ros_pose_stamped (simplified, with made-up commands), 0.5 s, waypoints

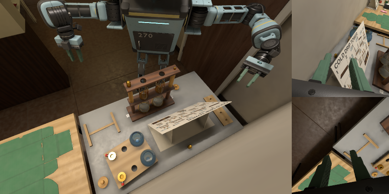R 396 -390 1093, 17 -1 -99, 1 100 0, 38. L 453 469 1087, 74 -54 -41, -62 -78 -8, 36. Base. Camera 900 38 1604, -51 -6 -86, -11 99 0
right_pose: {position: {x: 0.3959, y: -0.3903, z: 1.0935}, orientation: {x: 0.006, y: 0.996, z: -0.003, w: 0.086}}
right_gripper: {position: 0.0378}
left_pose: {position: {x: 0.4535, y: 0.4685, z: 1.0867}, orientation: {x: 0.786, y: -0.295, z: 0.523, w: 0.147}}
left_gripper: {position: 0.0358}
base: {forward: 0.0000, left: 0.0000, turn_left: 0.000}

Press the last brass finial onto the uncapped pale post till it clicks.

right_pose: {position: {x: 0.3960, y: -0.3904, z: 1.0934}, orientation: {x: 0.006, y: 0.996, z: -0.003, w: 0.085}}
left_pose: {position: {x: 0.4536, y: 0.4685, z: 1.0866}, orientation: {x: 0.787, y: -0.295, z: 0.522, w: 0.147}}
base: {forward: -0.0042, left: 0.0157, turn_left: -0.021}
